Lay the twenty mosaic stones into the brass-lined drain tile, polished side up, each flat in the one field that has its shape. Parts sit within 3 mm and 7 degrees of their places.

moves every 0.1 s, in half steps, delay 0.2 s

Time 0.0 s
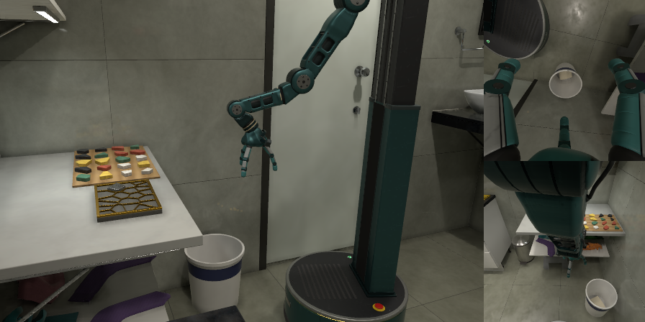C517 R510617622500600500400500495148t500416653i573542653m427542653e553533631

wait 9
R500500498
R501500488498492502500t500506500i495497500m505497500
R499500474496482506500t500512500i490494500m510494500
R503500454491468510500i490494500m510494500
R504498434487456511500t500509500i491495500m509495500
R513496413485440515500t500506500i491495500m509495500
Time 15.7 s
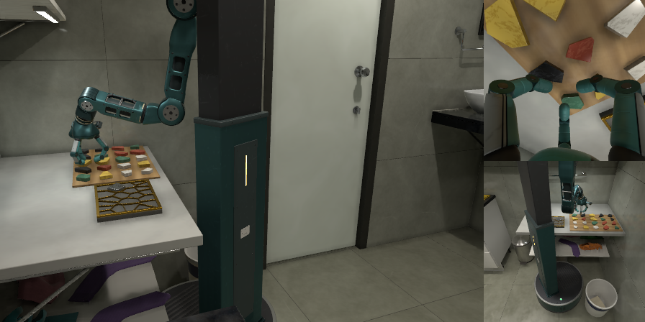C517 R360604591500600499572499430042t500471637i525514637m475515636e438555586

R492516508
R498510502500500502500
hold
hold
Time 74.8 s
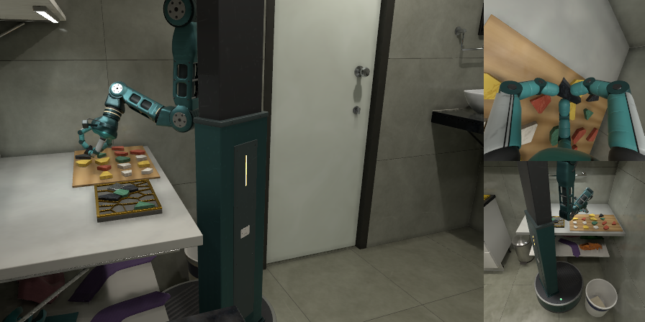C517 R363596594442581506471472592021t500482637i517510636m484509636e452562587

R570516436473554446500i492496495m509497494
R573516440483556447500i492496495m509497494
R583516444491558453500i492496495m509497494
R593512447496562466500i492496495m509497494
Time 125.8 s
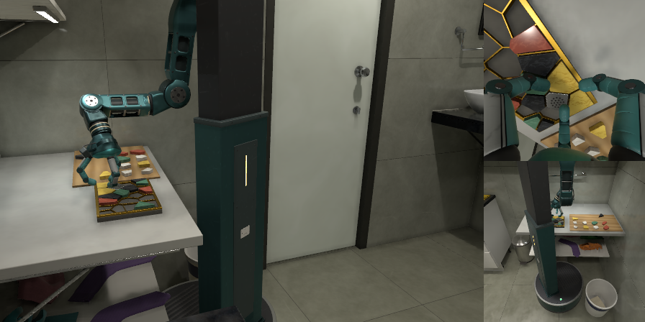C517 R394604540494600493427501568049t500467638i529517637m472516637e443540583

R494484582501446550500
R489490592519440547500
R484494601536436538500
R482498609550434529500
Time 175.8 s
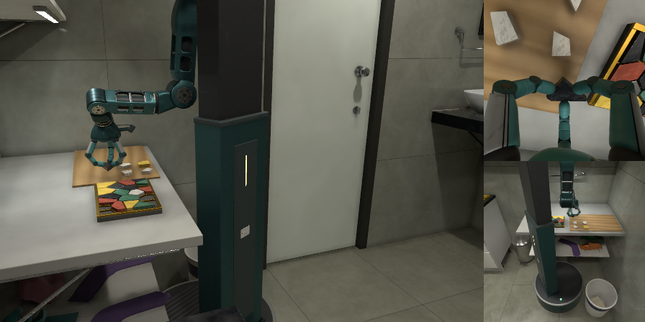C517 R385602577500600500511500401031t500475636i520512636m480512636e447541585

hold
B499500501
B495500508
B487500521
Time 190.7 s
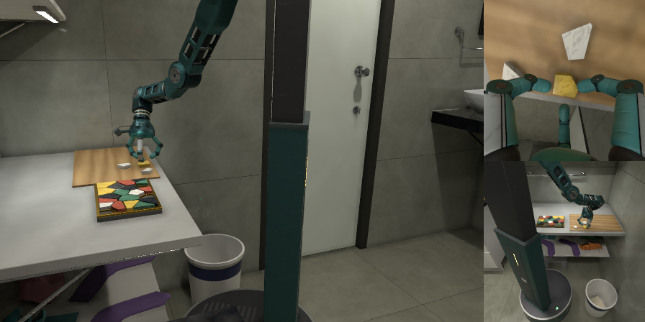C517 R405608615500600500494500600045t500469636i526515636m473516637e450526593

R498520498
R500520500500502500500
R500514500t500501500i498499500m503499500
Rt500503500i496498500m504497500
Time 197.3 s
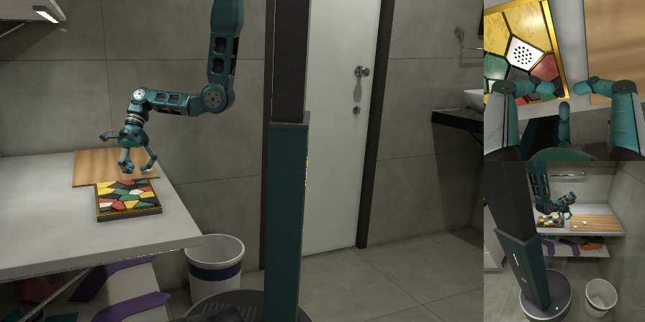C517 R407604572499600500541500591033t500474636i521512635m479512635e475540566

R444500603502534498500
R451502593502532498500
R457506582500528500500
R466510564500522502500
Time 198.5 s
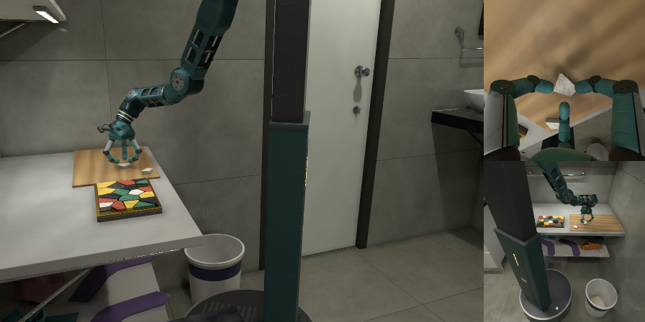C517 R388608608500600500574500568037t500473636i523513637m477513637e453531584

R500520500
R500516500t500504500i497499500m503499500
Rt500506500i496497500m504497500
R500502500t500506500
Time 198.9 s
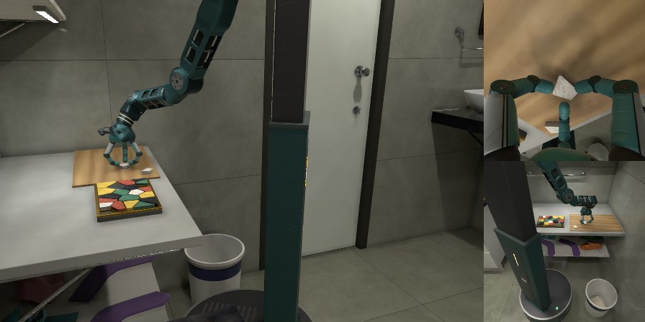C517 R389611608500600500574500567037t500473636i523513637m477513637e452530585

Rt500504500i495497500m505497500
Rt500499499i498499499m501499499
Rt500501498i496498497m504498497
Rt500503497i493496495m507496495
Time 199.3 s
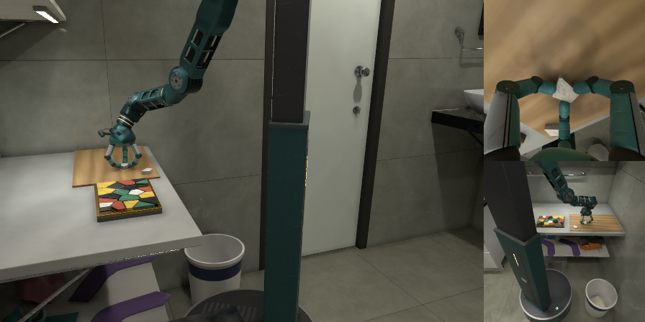C517 R389612608500600500574500567030t500477637i520512638m480512638e452530585

Rt500504498i492496495m508496495
R500498500
R500490500
R500478498
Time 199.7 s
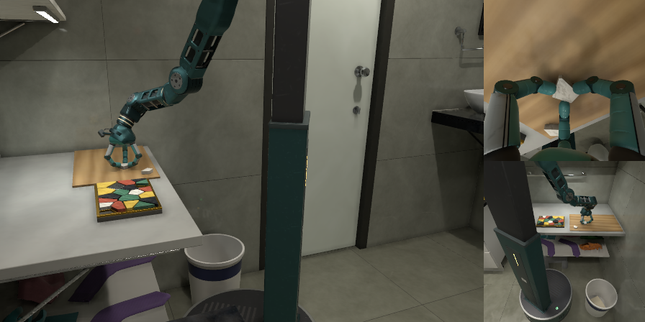C517 R389612608500600500574500567030t500477636i520512637m480512637e452530585

R507466486500502500500
R516458471500504500500
R531462444500508500500
R545472418500512500500
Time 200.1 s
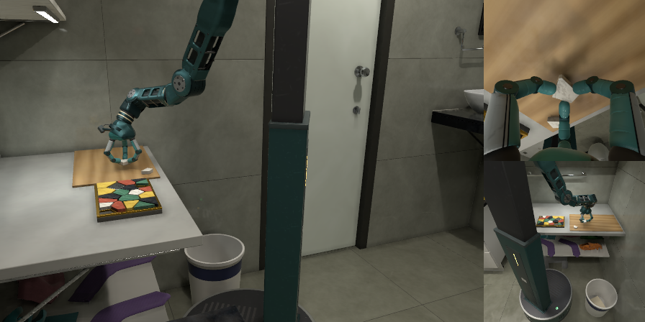C517 R390607607500600500575500566030t500477636i520512637m480512637e455532583

R553486403500514500500
R554496399500516500500
R554502397500516500500
R554502399500516500500
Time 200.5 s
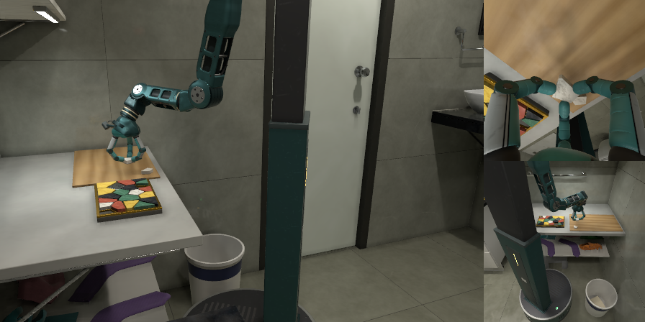C517 R399602589499600500581500559030t500477636i520512637m480512637e469539571

R554500401498514500500
R551500405498514500500
R547504414498512500500
R540506426500512500500
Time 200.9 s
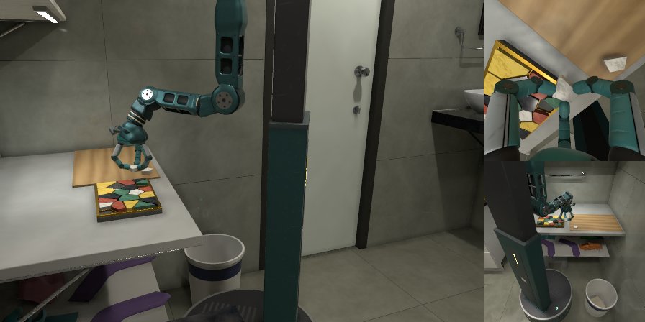C517 R410602567500600500587500550030t500477636i520512637m480512637e488541561

R531510442500510500500
R524514457498506500500
R515516475
R507516488498502500500
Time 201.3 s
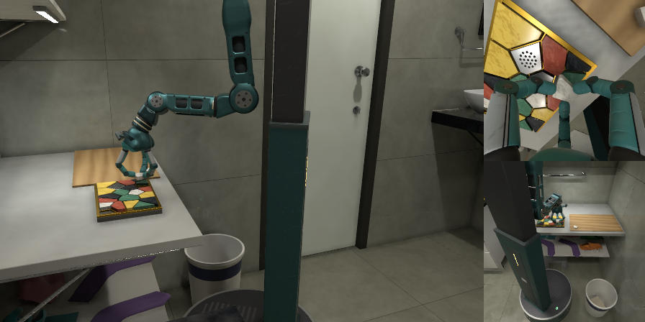C517 R418604552499600501590500543030t500477636i520512637m480512637e500540561

R500510496
hold
hold
R500506500500504506500
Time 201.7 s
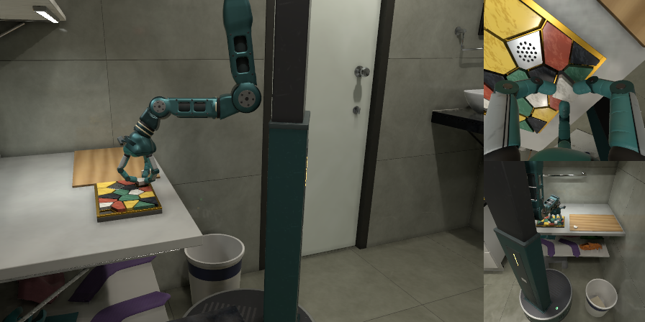C517 R420606550500600500591500541030t500477636i520512637m480512637e501540562

R500514500499506512500
R504516500
R504512498
R500508498
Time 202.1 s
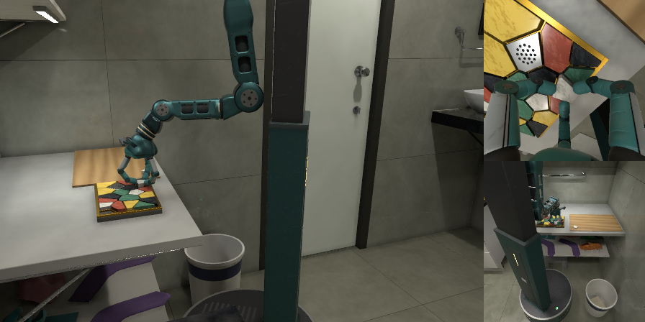C517 R420608550495600500592505539030t500477636i520512637m480512637e503540562

R500506500t500502499i494496496m506496496
Rt500501500i498499499m502499499
R500502500t500499500i501500500m499500500
Rt500498500i501501500m499501500
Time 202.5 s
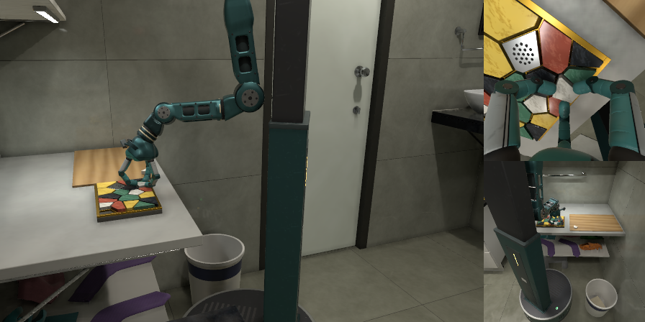C517 R420610550494600499592505539030t500477636i520512637m480512636e504539562

R500498500t500497500i502501500m498501501
Ri503502500m497502501
hold
Rt500499500m498501500
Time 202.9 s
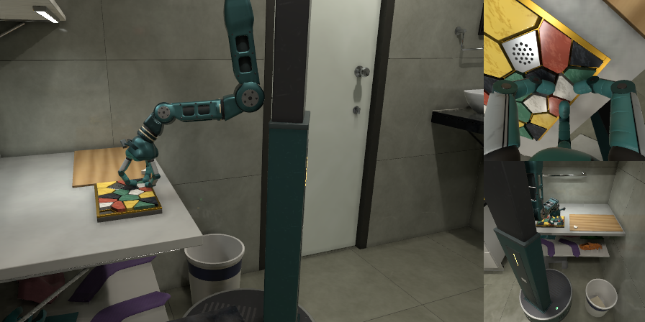C517 R420610550494600500592505539033t500475636i522512637m479512637e504539562

hold
R500498500
R500490500
R500480506500502500500i499500500
R496476528500510500500m501500500
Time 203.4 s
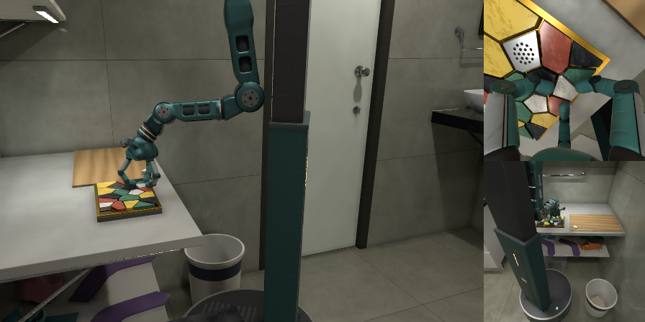C517 R420609550494600500592505539037t500474636i524514637m477513637e504539562

R493476554500518498500
R490484580498524496500
R487492599498530496500
R484496609500534496500
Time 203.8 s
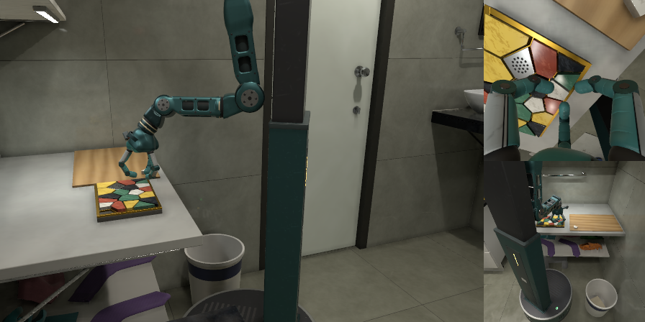C517 R419604558495600499595505530037t500473636i523513637m477513637e504539561

R486500609502534496500
R486504601502532496500
R489508586502528496500
R490512568502520496500
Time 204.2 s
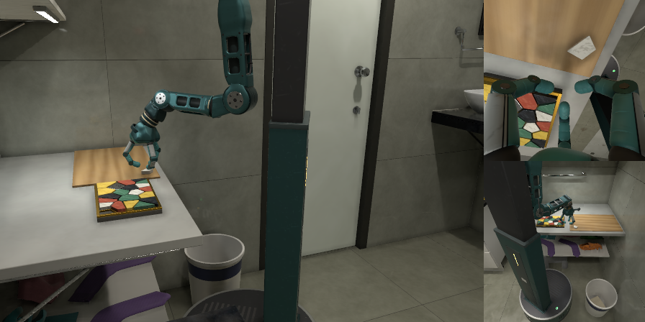C517 R416604581497600499600503506036t500473636i523513637m477513637e497540557

R493516550502516496500
R496518530502510498500
R497516512
R500510502
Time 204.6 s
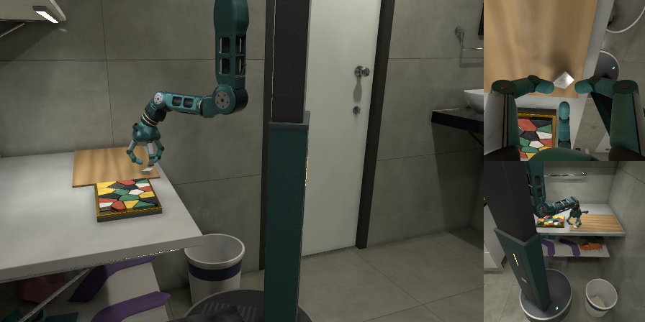C517 R414607594500600500600500491036t500473636i523513637m477513637e489541560

hold
hold
R500510500
R500520500
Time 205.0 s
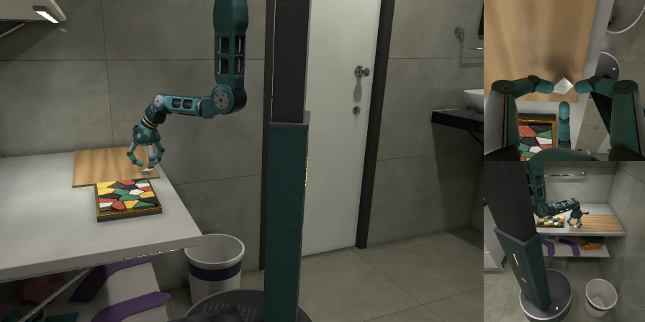C517 R414608595500600500600500491036t500473636i523513637m477513637e488541560

R500520500
R500514500t500503500i497498500m503498500
Rt500505500i495497500m505497500
R500502500
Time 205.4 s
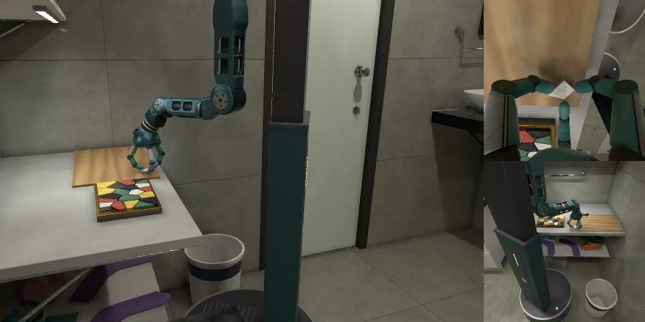C517 R414612595500600500600500491036t500473636i523513637m477513637e488541560

Rt500504500i495497500m505497500
Rt500499500i499500499m501499499
Rt500501498i497498497m504498497
Rt500503497i494496495m506496495
hold
R498498500
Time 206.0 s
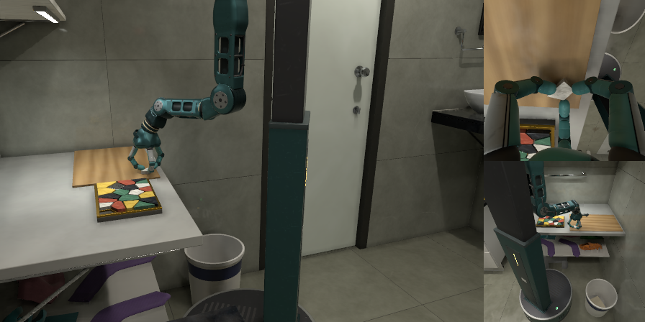C517 R414612595500600500600500491028t500477636i519511636m482511636e488541560

R498488500t500504498m506496497
R498474496500498500500i493496496
R499460474500482500500
R497454448500462500500
R495464416500440500500
